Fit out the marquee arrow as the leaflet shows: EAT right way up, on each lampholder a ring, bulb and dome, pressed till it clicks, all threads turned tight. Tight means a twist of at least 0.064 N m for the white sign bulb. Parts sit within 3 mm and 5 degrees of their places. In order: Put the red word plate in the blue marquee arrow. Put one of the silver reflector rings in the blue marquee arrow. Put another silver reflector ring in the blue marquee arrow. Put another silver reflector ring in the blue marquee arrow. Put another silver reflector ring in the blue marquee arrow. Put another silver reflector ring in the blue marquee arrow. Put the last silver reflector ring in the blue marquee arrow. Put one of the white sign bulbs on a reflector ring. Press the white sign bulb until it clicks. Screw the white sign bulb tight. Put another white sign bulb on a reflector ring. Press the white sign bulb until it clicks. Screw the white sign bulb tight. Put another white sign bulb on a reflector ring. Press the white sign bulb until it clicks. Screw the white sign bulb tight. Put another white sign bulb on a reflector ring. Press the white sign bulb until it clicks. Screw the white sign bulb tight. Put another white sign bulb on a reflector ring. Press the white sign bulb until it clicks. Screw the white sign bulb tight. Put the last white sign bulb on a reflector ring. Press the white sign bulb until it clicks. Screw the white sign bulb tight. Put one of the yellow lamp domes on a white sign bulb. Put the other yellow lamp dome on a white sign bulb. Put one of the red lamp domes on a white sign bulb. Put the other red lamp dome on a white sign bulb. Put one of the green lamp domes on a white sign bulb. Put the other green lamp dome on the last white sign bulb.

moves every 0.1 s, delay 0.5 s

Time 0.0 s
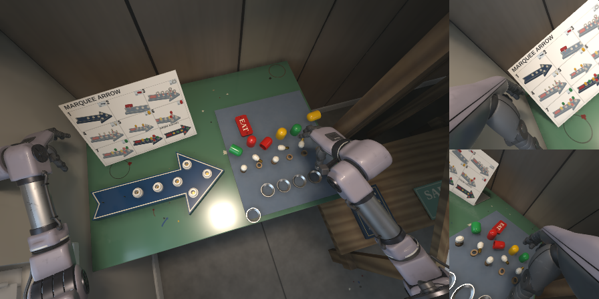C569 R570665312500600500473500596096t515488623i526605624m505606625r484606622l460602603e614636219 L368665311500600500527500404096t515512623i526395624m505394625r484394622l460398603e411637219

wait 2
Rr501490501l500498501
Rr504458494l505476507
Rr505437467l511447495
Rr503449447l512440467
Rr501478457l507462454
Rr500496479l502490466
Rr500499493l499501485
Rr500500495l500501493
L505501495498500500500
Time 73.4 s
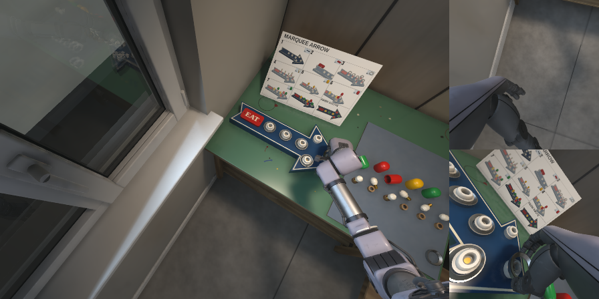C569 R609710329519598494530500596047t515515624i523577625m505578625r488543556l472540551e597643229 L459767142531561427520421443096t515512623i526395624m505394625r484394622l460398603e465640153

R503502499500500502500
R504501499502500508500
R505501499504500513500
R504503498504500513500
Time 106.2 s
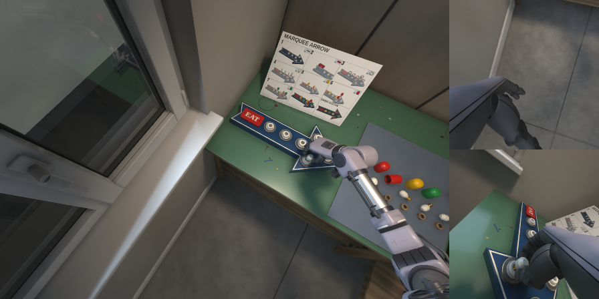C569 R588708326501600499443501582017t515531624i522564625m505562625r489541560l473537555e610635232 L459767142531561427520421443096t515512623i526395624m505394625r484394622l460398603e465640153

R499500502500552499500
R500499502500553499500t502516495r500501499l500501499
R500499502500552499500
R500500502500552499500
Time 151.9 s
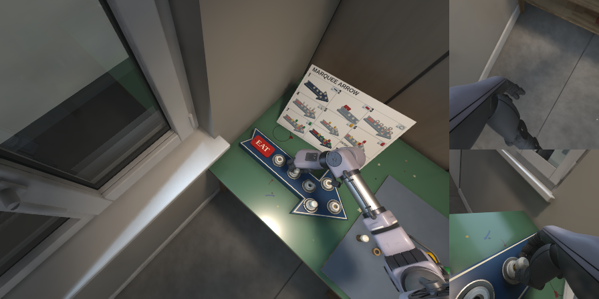C569 R576710309501600499408501538017t514531624i522564626m505562624r489540561l473537556e611639229 L464768139531561427520421443096t515512623i526395624m505394625r484394622l460398603e470641150

R498500500501552499500
R498500501501552499500t503516495r500501499l500501498
R498500501500552499500
R499499501500551499500
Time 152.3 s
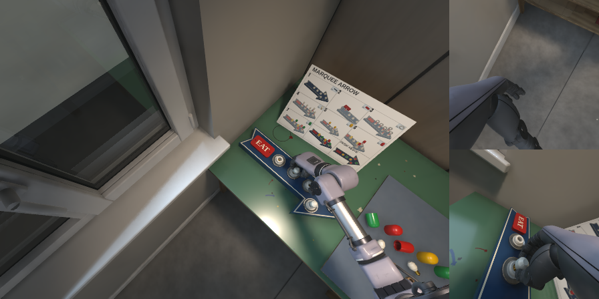C569 R576710309500600499458501591017t515531624i522564625m505562625r488541558l473538554e603643212 L464768139531561427520421443096t515512623i526395624m505394625r484394622l460398603e470641150

R499499502500552499500
R499500502500552499500
R499499502500552499500
R499499502500551499500
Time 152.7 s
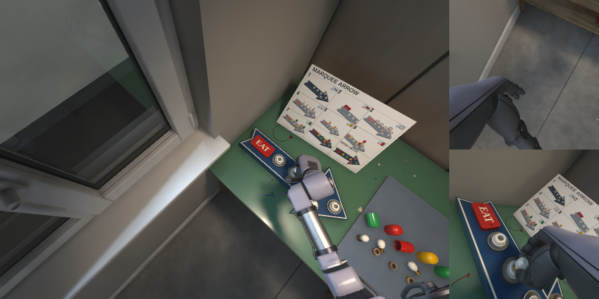C569 R576710309499600500532500595017t515531624i522564625m505562625r488542556l473539552e582649206 L464768139531561427520421443096t515512623i526395624m505394625r484394622l460398603e470641150

R500499502499551499500
R500499502499552500500t503514496i499492498m500495498r500501500l500501500
R500499502499552500500t501506499i500497499m500498499
R501499502499550499500t500499500i500501500m500501500r500499500l500499500
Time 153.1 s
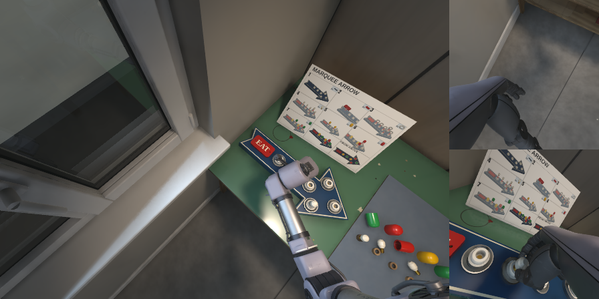C569 R576710309499600500589501546017t515530624i522564625m505562625r488542556l472539551e566652215 L464768139531561427520421443096t515512623i526395624m505394625r484394622l460398603e470641150

R501499502499534499500r500499500l500499500
Ri500501500m500501500
R500499500499503500500t501500500i500501500
Rt500498500i500502500m500502500
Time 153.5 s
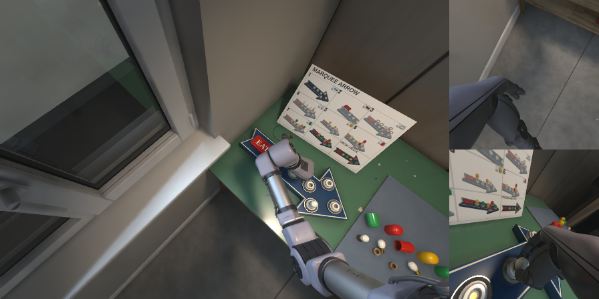C569 R576711309499600501596501472017t515530624i522564625m505562625r488543556l472540551e559652233 L464768139531561427520421443096t515512623i526395624m505394625r484394622l460398603e470641150

Rt500494500i501506500m500507500r500499502l500500502
Rt500494500m500509500r500499505l500499504
Rt500496500m500505500r500498507l500499505
R500500500500499500500l500499505
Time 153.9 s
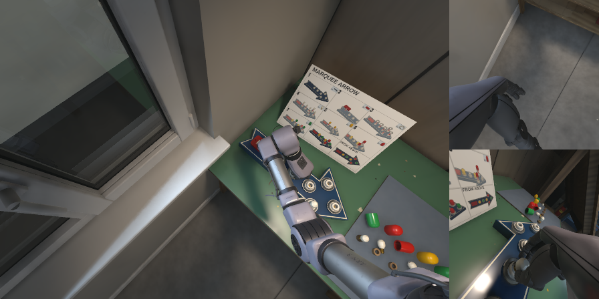C569 R576710309501600500578500438021t515528624i522565625m505564625r488542556l473539551e560649245 L464768139531561427520421443096t515512623i526395624m505394625r484394622l460398603e470641150

R500500500500483500500r500499505l500500504
R500501500500463501500l500500503
R499501498500452500500
R499500499501449500500
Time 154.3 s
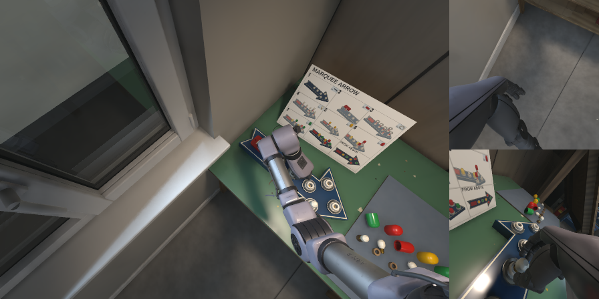C569 R576710309500600500578499437033t515523624i523571625m505571625r488541559l473538554e560649246 L464768139531561427520421443096t515512623i526395624m505394625r484394622l460398603e470641150

R499500500501448500500r500500501
R500500500501448500500
R500500499501448500500
R500500499501449500500
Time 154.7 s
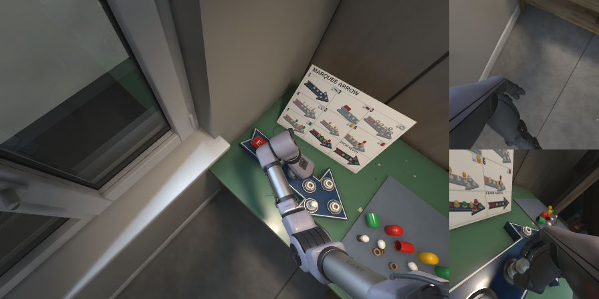C569 R576710310500600500595500468034t515522624i523571625m505571625r489540565l473538559e559650240 L464768139531561427520421443096t515512623i526395624m505394625r484394622l460398603e470641150

R500500499501450500500
R500499499501449500500
R500499499501448500500
R500499499501449501500
